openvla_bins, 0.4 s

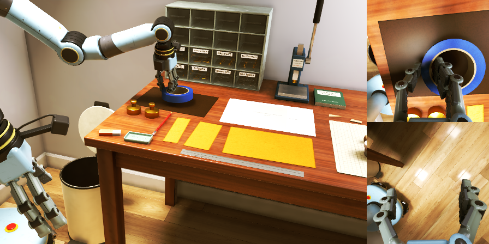R -231 142 604, 30 74 60, 39 48 -79, 104. L -60 -117 1252, 2 78 62, 89 27 -38, 23. Camera 1229, 3 -90 -44

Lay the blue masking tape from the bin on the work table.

128 128 128 128 128 128 255 130 130 128 127 126 130 0
